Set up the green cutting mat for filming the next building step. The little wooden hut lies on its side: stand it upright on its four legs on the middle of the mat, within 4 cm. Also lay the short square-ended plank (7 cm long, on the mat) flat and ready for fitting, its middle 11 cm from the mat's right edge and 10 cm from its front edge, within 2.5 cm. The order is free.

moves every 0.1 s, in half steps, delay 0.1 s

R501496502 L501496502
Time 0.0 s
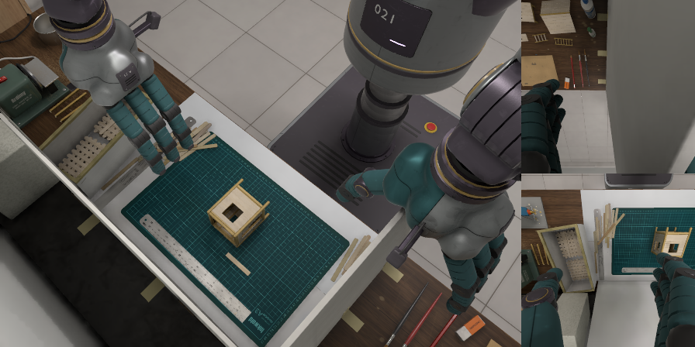C563 R434681371500600499575499434202t500381732i537616735m500616735r463616735e463518450 L557669308500600500425500566202t500620732i537383734m500383734r463383734e607492352

Ri500504499r500504499
Ri500517493r500517493
Ri500528487r500528487
Ri500537478r500537478
Ri500527482r500527482
Ri500519486r500519486
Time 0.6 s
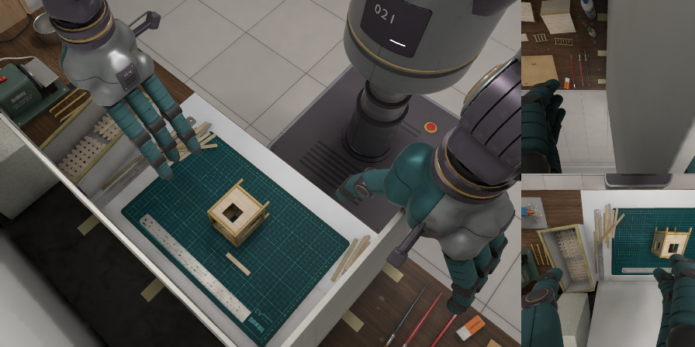C563 R434681371500600499575499434202t500381732i537651718m500616735r463651718e463518450 L557669308500600500425500566202t500620732i537383734m500383734r463383734e607492352

Ri500510492r500510492
hold
Rt500501500
R509500495500496500500t500506500m500494500 L500488506
R518506484500490500500t500512500m500489500 L499474511
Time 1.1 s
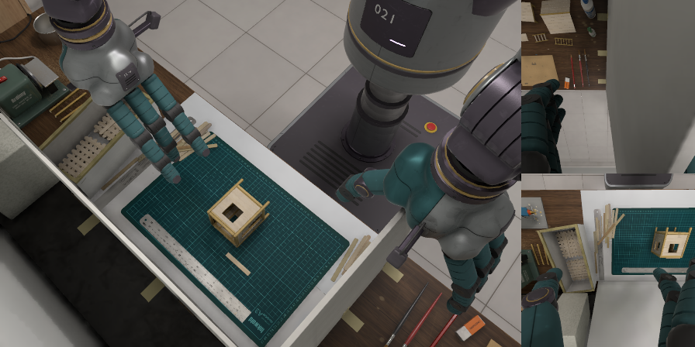C563 R434681371500600499575499434202t500381732i537665706m500616735r463665706e463519449 L557669308500600500425500566202t500620732i537383734m500383734r463383734e608491353

R529510472500484500500t500511500m500489500 L506466522
R536512463500478500500t500509499m500489499 L516468534
R542516457498474501500t500507499m500489499 L528474547
R547518451498472501500t500506500m500489500 L536480556
R550518451498472501500t500507500m500488500 L544484562
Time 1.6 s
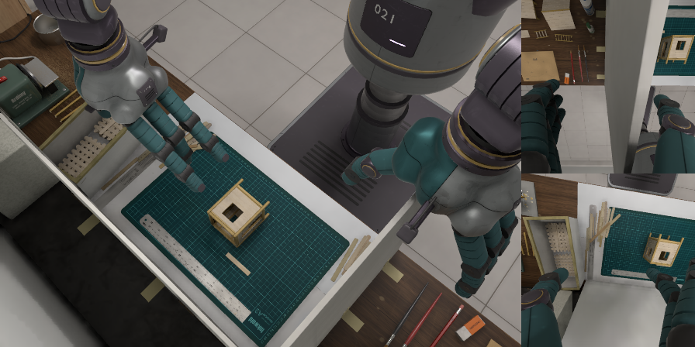C563 R444686360501600500587499451169t500397732i537665706m500595734r463665706e464524441 L562661317499600499425500566202t500620732i537383734m500383734r463383734e614484361

R550518448498472501500t500507500m500487500 L551490567
R550520448498470501500t500508500m500488500 L554492570
R550520448498470501500t500508500m500488500 L552494571
R550520448498470501500t500509500m500488500 L545494569
R550520448498470501500t500509500m500488500 L535494570
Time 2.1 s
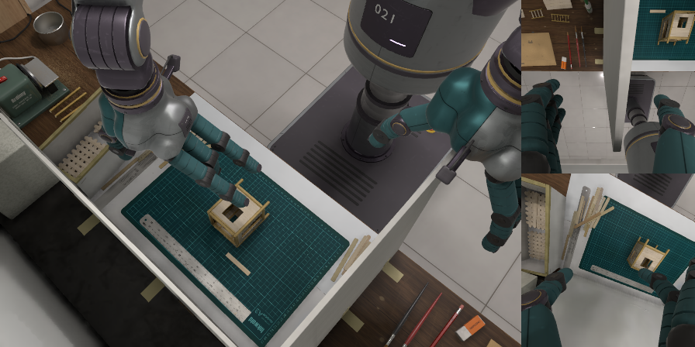C563 R456691347501600501597500475143t500407732i537665706m500578734r463665706e467531429 L574660333499600499425500566202t500620732i537383734m500383734r463383734e623477370

R550520448497470500500t500510500m500488500 L523496568
R550520448497472500500t500510500m500488500 L510496563
R549520449497472500500t500510500m500488500 L498498552
R550520448496470501500t500510500m500488500 L486498542
R550522448496470501500t500510500m500488500 L486498526
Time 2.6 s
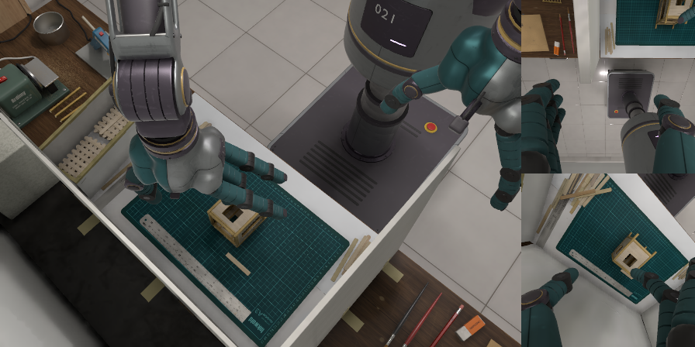C563 R469697333501600501600499503111t500421732i537665706m500560734r463665706e471540418 L577660349499600499425500566202t500620732i537383734m500383734r463383734e624474376

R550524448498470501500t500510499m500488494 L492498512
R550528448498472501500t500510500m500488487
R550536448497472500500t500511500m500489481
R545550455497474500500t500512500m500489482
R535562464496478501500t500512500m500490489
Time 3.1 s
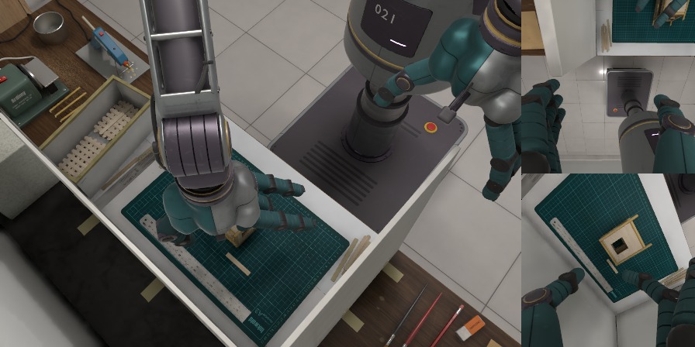C563 R482706318501600502595499531075t500435732i537665706m500539718r463665706e478554405 L576660351500600500425500566202t500620732i537383734m500383734r463383734e623474376

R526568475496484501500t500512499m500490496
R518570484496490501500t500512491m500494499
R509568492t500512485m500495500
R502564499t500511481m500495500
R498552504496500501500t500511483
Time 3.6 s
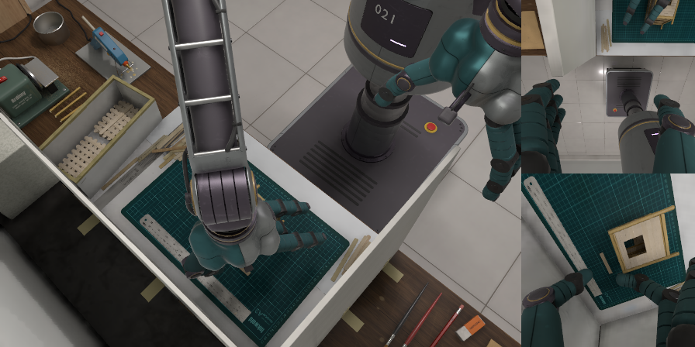C563 R487727312500600502591499541041t500457718i537665706m500527711r463665706e482570398 L576660351500600500425500566202t500620732i537383734m500383734r463383734e623474376

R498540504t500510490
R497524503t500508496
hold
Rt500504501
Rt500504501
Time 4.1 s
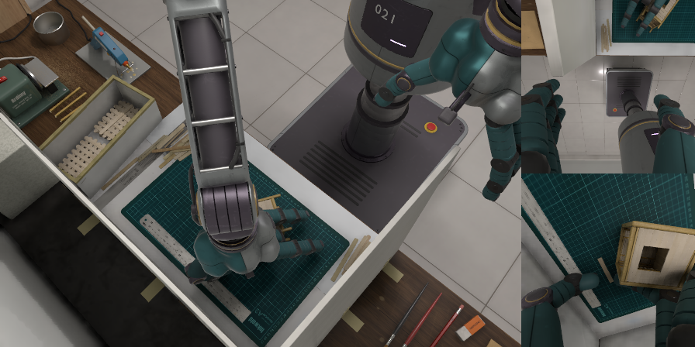C563 R487733312500600501591499541027t500468708i537666705m500524711r463665706e482574398 L576660351500600500425500566202t500620732i537383734m500383734r463383734e623474376

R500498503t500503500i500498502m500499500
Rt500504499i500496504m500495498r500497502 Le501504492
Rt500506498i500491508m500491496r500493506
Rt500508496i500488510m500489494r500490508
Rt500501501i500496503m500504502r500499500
